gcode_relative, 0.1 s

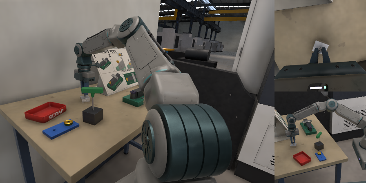R 717 -88 48, 1 1 -100, -96 -30 -1, 12. Base. Camera -47 198 338, 71 -62 -32, -63 -77 8

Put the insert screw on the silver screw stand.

G91 G1 X-0.4 Y0.2 Z-2.2 A0.0 B0.0 C0.0 S0.0
